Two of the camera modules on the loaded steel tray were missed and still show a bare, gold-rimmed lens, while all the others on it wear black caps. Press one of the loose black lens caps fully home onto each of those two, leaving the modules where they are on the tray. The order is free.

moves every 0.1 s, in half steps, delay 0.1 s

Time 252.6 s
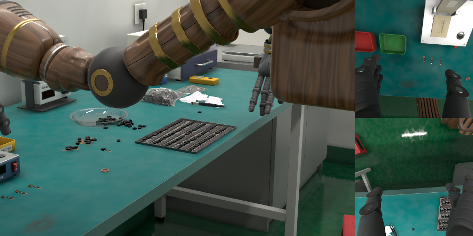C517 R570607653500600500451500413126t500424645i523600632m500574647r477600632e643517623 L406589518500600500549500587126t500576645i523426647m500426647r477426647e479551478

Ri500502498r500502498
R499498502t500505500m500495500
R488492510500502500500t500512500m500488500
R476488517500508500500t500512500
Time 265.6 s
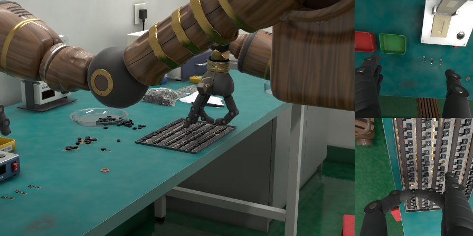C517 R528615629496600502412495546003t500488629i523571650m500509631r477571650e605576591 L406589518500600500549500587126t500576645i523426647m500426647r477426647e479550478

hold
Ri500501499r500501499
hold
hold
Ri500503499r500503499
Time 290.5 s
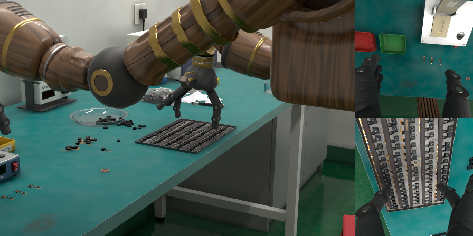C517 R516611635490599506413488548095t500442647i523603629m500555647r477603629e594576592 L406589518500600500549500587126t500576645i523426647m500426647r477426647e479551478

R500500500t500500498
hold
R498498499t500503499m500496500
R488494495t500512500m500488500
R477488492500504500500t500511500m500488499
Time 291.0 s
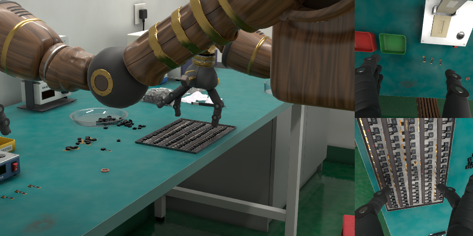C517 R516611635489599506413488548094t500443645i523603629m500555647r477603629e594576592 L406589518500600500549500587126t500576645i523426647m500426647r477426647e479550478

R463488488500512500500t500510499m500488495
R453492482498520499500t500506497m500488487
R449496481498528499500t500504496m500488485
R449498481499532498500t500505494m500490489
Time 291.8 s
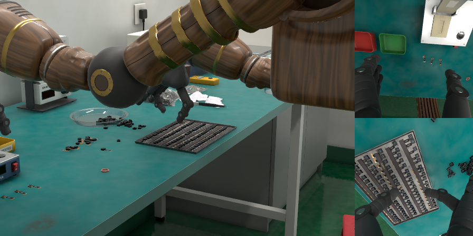C517 R496609628494600507434490574045t500464635i523603629m500526631r477603629e571575582 L406589518500600500549500587126t500576645i523426647m500426647r477426647e479550478

R449504483500536500500t500505498m500495500
R451504483498534499500t500505500m500496500
R451504483498534499500t500505501
R449506483498534501500t500507501m500498500
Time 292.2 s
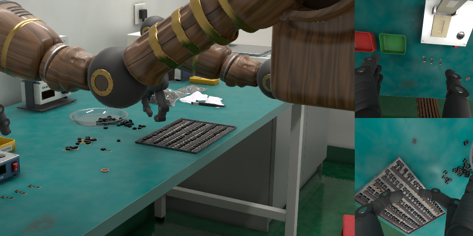C517 R485610624497600507456492590027t500472628i523603629m500516631r477603629e559572578 L406589518500600500549500587126t500576645i523426647m500426647r477426647e479551478

R449508483498532501500t500506500
R451510481498532501500t500506500
R451512481500528500500t500505500
R454514484500524500500t500505500
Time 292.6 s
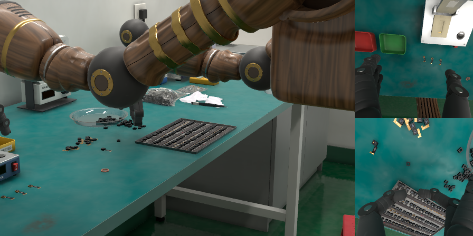C517 R474612620499600506481494598018t500478629i523603629m500515631r477603629e549566575 L406589518500600500549500587126t500576645i523426647m500426647r477426647e479551478

R461516486499516502500t500501499m500498499
R472518489499508502500t500503497i500498502m500493496r500498502
R484516494t500501499i500499500m500498499r500499500
R491512498t500502500m500502501
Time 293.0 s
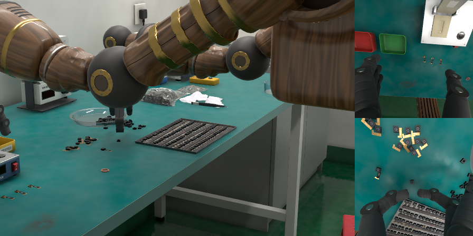C517 R465616617500600505494495600013t500482629i523603629m500513630r477603629e541560574 L406589518500600500549500587126t500576645i523426647m500426647r477426647e479551478

R498506499i500501499r500501499
Ri500504496r500504496
Ri500504496r500504496
hold
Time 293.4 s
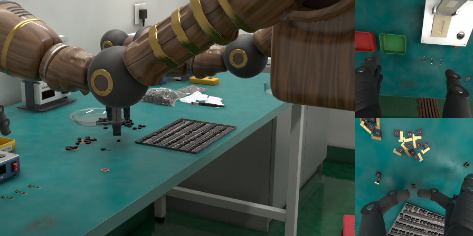C517 R464617617499600505494495600013t500484629i523600631m500514631r477600631e541559574 L406589518500600500549500587126t500576645i523426647m500426647r477426647e479551478

R500502500i500504496r500502498
R501516502i500504496
R502528501501498498500i500504496r500502498
R502526501
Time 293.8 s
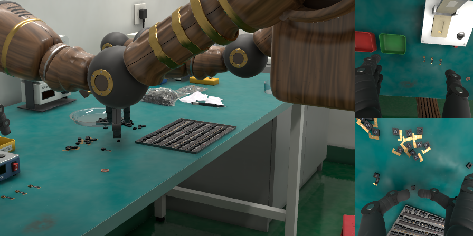C517 R464620617500600505494495600013t500484629i523600632m500514631r477599632e541559575 L406589518500600500549500587126t500576645i523426647m500426647r477426647e479550478

R500514500
hold
R502500499r500503498
hold
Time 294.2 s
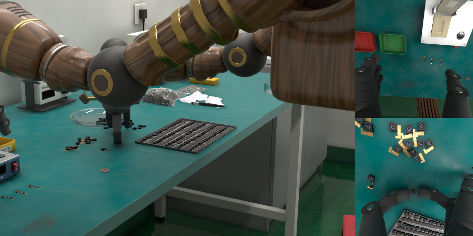C517 R464623617500600506493494600013t500484629i523599632m500514631r477598633e540558575 L406589518500600500549500587126t500576645i523426647m500426647r477426647e479550478

Rr500504496
Rt500504500i500503497m500496500r500503497
Rt500505500m500495500
Rm500495500
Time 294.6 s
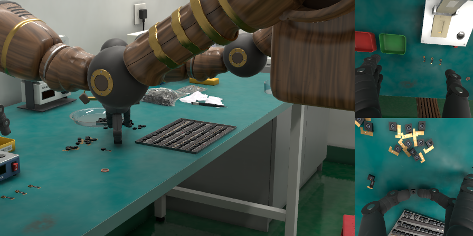C517 R464623617500600506493494600010t500485629i523599632m500513631r477601630e540559575 L406589518500600500549500587126t500576645i523426647m500426647r477426647e479550478

Rt500504500m500495500
Rt500504500m500495500
Rt500499500m500499500
Rt500502497i500503498m500494496r500498502
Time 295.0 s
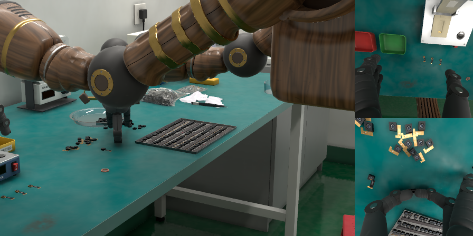C517 R464623617500600506493494600003t500488630i523599633m500509632r477602629e540559575 L406589518500600500549500587126t500576645i523426647m500426647r477426647e479550478

Rt500506495i500499500m500489492r500494505
Rt500509494i500496503m500486490
Ri500494505r500494505
Rt500510494i500494505m500485491r500494505
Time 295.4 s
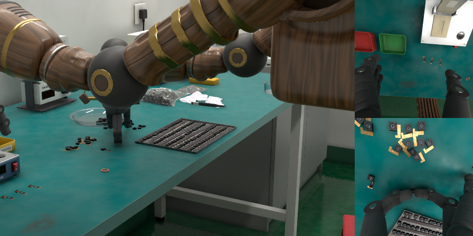C517 R464623617500600506493494600003t500488629i523597634m500509631r477597634e540559575 L406589518500600500549500587126t500576645i523426647m500426647r477426647e479551478

Ri500493505r500493505
Rr500493505
Rt500508495i500495503m500486492r500494504
Rt500507496i500494503m500489494r500493504
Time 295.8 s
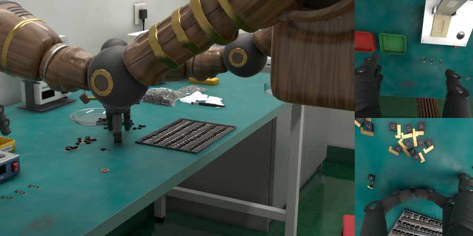C517 R464623617500600506493494600003t500488629i523591639m500509631r477591639e540559575 L406589518500600500549500587126t500576645i523426647m500426647r477426647e479550478

Rt500506497i500494504m500491495r500494503
Rt500505497i500493504m500493496r500495503
Rt500504497i500493504m500494496r500494503
Ri500496502m500494497r500494503
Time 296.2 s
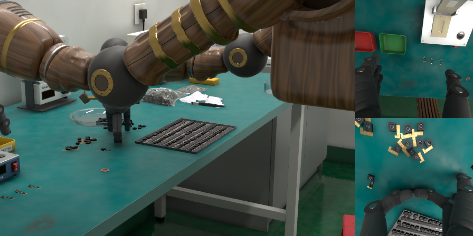C517 R464622617500600507493494600003t500488629i523587641m500508631r477587640e540559575 L406589518500600500549500587126t500576645i523426647m500426647r477426647e479550478

Rt500503498m500495497r500495502
R501502498r500496502
R501494498i500498501m500496498r500497501
R503486497r500499501
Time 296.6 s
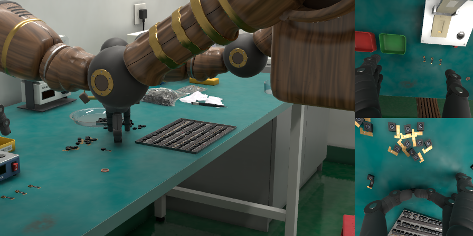C517 R464622617500600507493493600003t500488629i523586641m500508631r477585641e540559574 L406589518500600500549500587126t500576645i523426647m500426647r477426647e479551478

R513476502498496501500i500499500r500501500
R529470506498490501500i500501499r500503499
R546472509498472501500i500502499r500502499
R560480512498456499500i500503499
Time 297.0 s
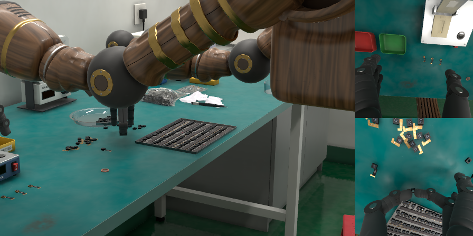C517 R469617618499600505486495599003t500488629i523585641m500509631r477586641e543562574 L406589518500600500549500587126t500576645i523426647m500426647r477426647e479551478

R562486513498450499500i500502499r500501499
R557490511498448499500r500501499
R555494511498446499500
R553494510498446499500
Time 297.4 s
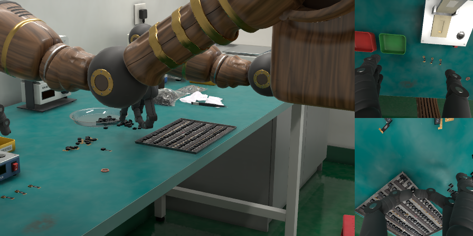C517 R482614621498600503449496586003t500488629i523587640m500509631r477587640e555570576 L406589518500600500549500587126t500576645i523426647m500426647r477426647e479550478

R553496510499448498500
R553498512499448498500
R555500511497448497500
R555502511497450497500
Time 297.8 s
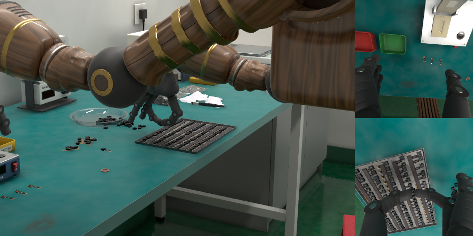C517 R492614623498600502422497563003t500488629i523587640m500509631r477587640e565575579 L406589518500600500549500587126t500576645i523426647m500426647r477426647e479550478

R553506510499458498500
R548508509499468498500
R535510507499482498500
R520510505
